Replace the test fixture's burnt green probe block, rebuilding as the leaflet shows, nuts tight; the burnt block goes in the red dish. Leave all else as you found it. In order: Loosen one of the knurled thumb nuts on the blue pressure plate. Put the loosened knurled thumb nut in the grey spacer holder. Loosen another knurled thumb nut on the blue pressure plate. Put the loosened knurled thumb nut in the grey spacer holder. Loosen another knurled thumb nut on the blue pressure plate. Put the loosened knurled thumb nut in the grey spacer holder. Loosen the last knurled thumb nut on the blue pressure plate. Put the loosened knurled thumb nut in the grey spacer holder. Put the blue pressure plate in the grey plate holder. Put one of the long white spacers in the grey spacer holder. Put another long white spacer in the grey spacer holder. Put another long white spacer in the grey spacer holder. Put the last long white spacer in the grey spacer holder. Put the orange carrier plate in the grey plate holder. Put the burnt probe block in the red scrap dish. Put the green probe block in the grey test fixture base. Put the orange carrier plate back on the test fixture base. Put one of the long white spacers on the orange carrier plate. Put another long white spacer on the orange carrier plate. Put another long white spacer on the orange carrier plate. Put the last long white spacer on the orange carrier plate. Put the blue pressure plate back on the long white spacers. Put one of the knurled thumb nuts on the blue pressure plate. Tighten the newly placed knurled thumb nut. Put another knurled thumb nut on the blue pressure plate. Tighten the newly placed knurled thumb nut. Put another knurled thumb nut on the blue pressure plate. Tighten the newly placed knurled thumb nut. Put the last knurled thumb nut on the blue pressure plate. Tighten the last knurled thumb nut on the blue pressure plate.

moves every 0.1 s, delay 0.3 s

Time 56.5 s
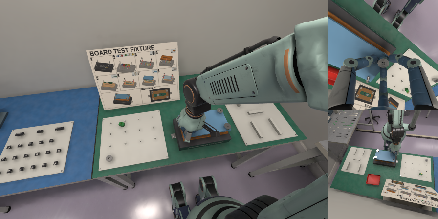C556 R522633309500600500401500485031t500476646i520512646m480512646e546508254 E490556

R500500500500558499500m499500500
R500500500500557499500
R500500500501556500500
R500500500501557500500
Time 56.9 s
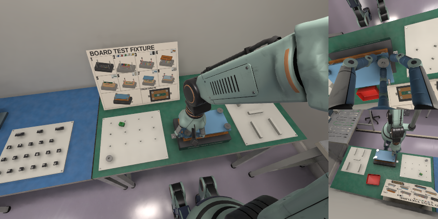C556 R522633309500600500424500565035t500474647i522513647m478513647e546508254 E490556

R500500500500557500500
R500500500500557500500
R500500500500556500500
R500500500500557500500
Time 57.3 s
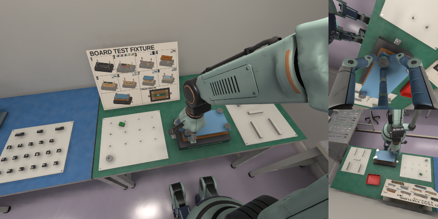C556 R522633309500600500511500599035t500474646i522513647m477513647e546508254 E490556

R500500500500557499500
R500500500500557499500
R500500500500557500500
R500500500500557500500
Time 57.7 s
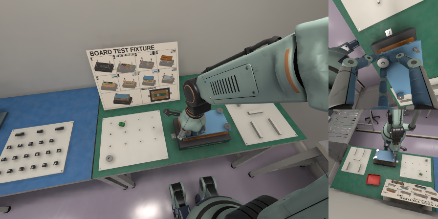C556 R522633309500600500582500557036t500474646i522513647m477513647e546508254 E490556

R500500500500557499500
R500500500501557499500
R500500500501553499500
R500500500500533500500
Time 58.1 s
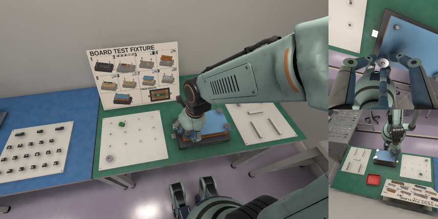C556 R522633309500600499599500485036t500474646i522513647m477513647e546508254 E490556

R500500500500511500500
hold
R500500500500500500500
Rt500505500i496497500m505498500
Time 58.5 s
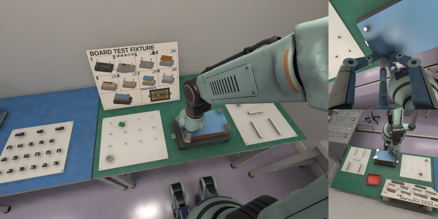C556 R522633309500600500572500430036t500474646i522513647m477513647e546508254 E490556

hold
Rt500505500i495497500m505497500
Rt500505500i495498500m505497500
Rt500504499i495497498m505497498
Rt500510495i488493493m513492493
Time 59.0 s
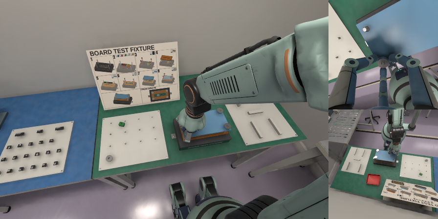C556 R522633309500600500572500430029t500478646i520511647m480512647e546508254 E490556

Rt500514492i482490488m519489488
Rt500514493i483491490
R500499499500496500500
R500499499500475500500m517490490
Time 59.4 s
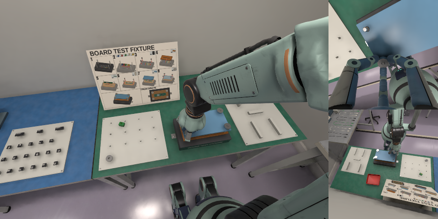C556 R522633309500600500572500430022t500481646i516509646m483510646e546508254 E490556

R500499500500453500500
R500499500500443500500t500515492i482490489m520489488
R500499500500441501500t500517491i480488487m522488486
R500499499499440501500t500519490i477487485m525487484
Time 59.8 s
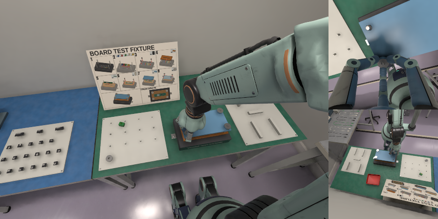C556 R522633309500600500587500451021t500481646i515508645m484509646e546508254 E490556

R500499499499440500500
R500499500500440500500m524486484
R501499500500441501500
R501499500500441501500
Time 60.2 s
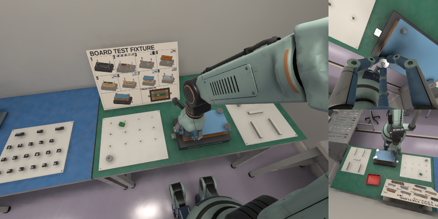C556 R522633309500600500593500537020t500481645i516508645m484510646e546508254 E490556

R501499500500441500500
R501499500500441500500
R500499500499441500500i476490485m523485484
R501499500499440500500
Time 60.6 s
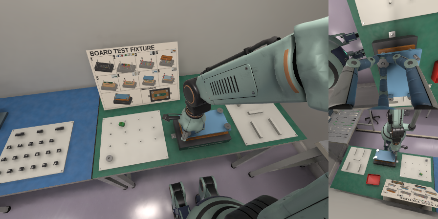C556 R522633309500600500539500592020t500481645i516507645m484510646e546508254 E490556

R501499500500441501500
R500499500500441501500
R500499501500440500500
R500499501500440500500
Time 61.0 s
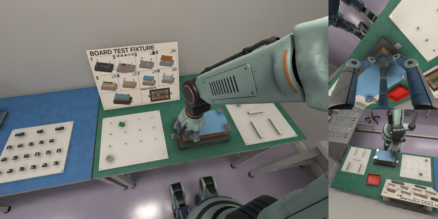C556 R522633309500600500453501588020t500481645i516508645m485510646e546508254 E490556

R500499501500441500500
R500499501500440500500
R500499500500441500500
R500499500500440501500
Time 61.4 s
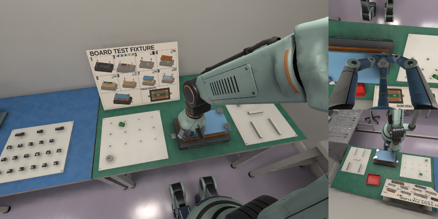C556 R522633309500600500400500507020t500481645i516508645m484509646e546508254 E490556

R500499501499441501500
R500499501500441500500
R500499500500444500500
R500499500500465500500
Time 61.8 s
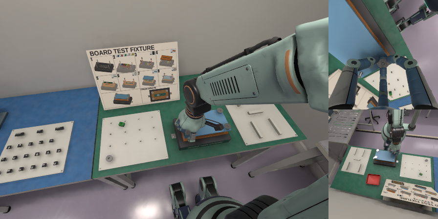C556 R522633309500600500432500426020t500481645i516508645m484509646e546508254 E490556

R500499500500488500500
Rt500516492i479491488m521487487
Rt500513494i484494492m516489490
hold
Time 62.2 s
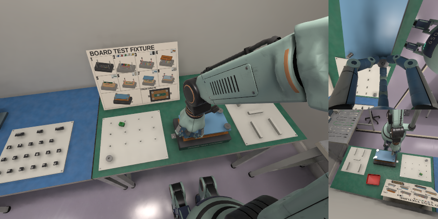C556 R522633309500600500488500401020t500482645i515508645m484509646e546508254 E490556

hold
Rm517489490
hold
R499498500
hold
Rt500514493i482493490m518488489
Rt500516492i479491488m520487487
R500499500500501500500t500508496i489495495m511493494
R500499500500502500500t500499500i500500501m500500501
R500499500500507500500t500498500i502501500m498501500
R500499500500517500500t500496500i503502500m496502500
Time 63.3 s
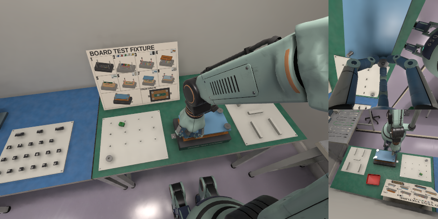C556 R522633309500600500490500400021t500481646i516509646m484509646e546508254 E490556

R500499500500530500500i503502499
R500500500500545500500
R500500500500554499500i501501500
R500500500500556499500t500499500i502502500m499501500
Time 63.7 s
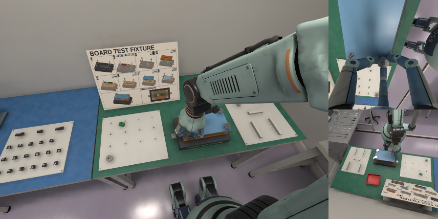C556 R522633309500600500478500403026t500479646i518509646m482511646e546508253 E490556

R499500500500557500500t500498500m498501500
R500501499500557500500t500498501i502502501
R500500500500558499500
R500500500500557499500
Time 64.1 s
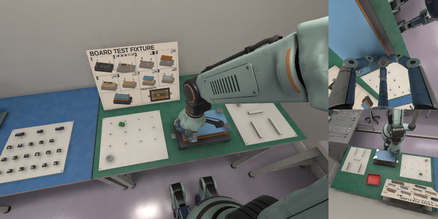C556 R522633309500600500412500453032t500476646i521511646m479512646e546508253 E490556

R500500500500556500500
R500500500500557500500
R500500500500557499500
R500500500500557499500
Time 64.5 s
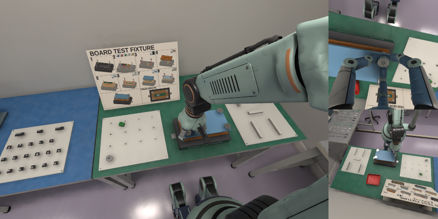C556 R522633309500600500407500537035t500474647i522513647m478513646e546508253 E490556

R500500500501557500500
R500500500501556500500
R500500500500556500500
R500500500500557500500
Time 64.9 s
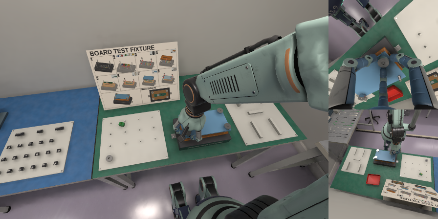C556 R522633309500600499458501591035t500474647i522513647m478513646e546508254 E490556

R500500500500558499500
R500500500500557499500
R500500500500557500500
R500500500501557500500
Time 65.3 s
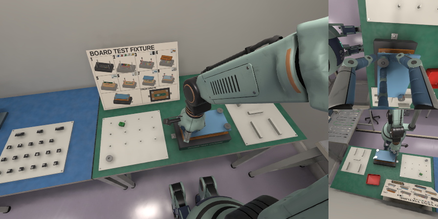C556 R522633309500600500551500586035t500474647i522513647m478513646e546508253 E490556

R500500500501558499500
R500500500500557499500
R500500500500556500500
R500500500500557500500
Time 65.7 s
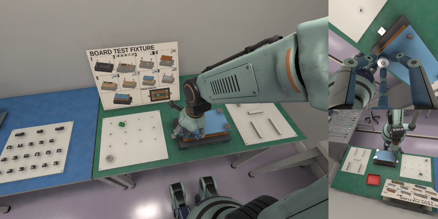C556 R522633309500600500599500517035t500474647i522513647m478513646e546508253 E490556

R500500500500544500500
R500500500500522500500
hold
hold
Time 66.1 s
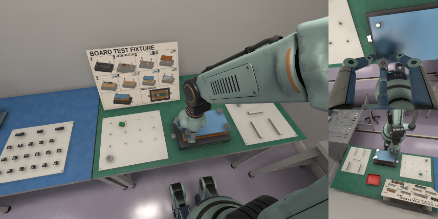C556 R522633309500600500579500438035t500474647i522513647m478513646e546508254 E490556

hold
hold
hold
R500501500
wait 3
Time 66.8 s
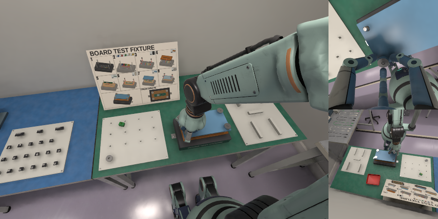C556 R522633309500600500572500430035t500474647i522513647m478513646e546508253 E490556

Rt500505500i495497500m504498500
hold
Rt500505500i495497500m504498500
Rt500505500i495497500m504498500
Rt500501500m504498500
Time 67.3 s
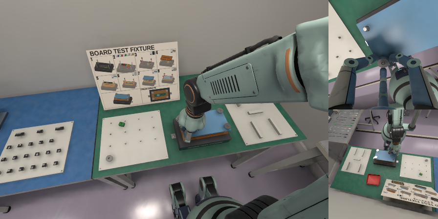C556 R522633309500600500572500431029t500478647i519511647m480512646e546508254 E490556

Rt500502499i498499499m501499500
Rt500509496i488493494m510494495
Rt500518491i479488486m519489488
Rt500522488i474485481m525486483
Ri474485482
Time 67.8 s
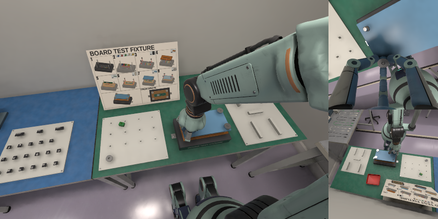C556 R522633309500600500572500431023t500480647i516509647m483510647e546508254 E490556

R500499500500487500500m524487485
R500499500500463500500i475485483
R500499500500446500500t500520490
R500499500500441500500
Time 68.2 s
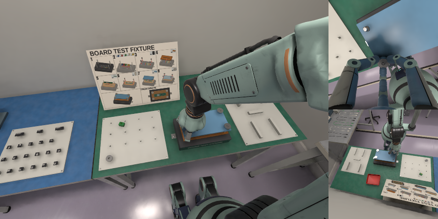C556 R522633309500600500577500436020t500482646i515510646m483508645e546508254 E490556

R500499500500441501500
R501499500500440501500i476483483m525489485
R501499500500441500500
R500499500500441500500
